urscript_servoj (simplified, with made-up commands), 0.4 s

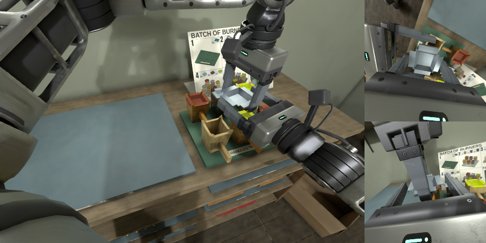R joints 43 34 -62 117 10 -19 43, 463 57 1096, 55 83 1, 83 -55 0, 95. L joints 107 21 -96 87 -76 92 32, 464 60 1102, 2 3 -100, 55 84 3, 77. Torso joints 463. Base. Head 26 45. Camera 113 36 1338, 63 32 -71, 45 -90 0
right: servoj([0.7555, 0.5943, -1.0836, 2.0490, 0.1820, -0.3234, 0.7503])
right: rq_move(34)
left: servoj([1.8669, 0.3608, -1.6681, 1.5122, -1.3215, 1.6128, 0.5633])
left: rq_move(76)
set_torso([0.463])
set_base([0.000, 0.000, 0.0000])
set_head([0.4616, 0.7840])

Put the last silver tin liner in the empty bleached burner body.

right: servoj([0.7316, 0.6385, -1.0697, 2.0921, 0.1822, -0.3172, 0.7536])
right: rq_move(33)
left: servoj([1.8671, 0.3603, -1.6675, 1.5126, -1.3211, 1.6133, 0.5642])
left: rq_move(85)
